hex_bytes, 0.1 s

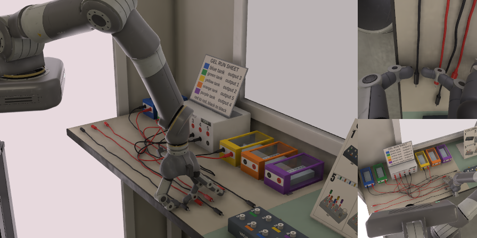R -5 806 1374, 4 100 2, 83 -4 55, 15, tips 0 -20 157, 30 123 158, 0 18 160, -30 123 158. Base. Camera 1590, -1 36 93, 100 1 0

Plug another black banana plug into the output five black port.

800800800800800800F198008148008008008008007E6800800800800800800800
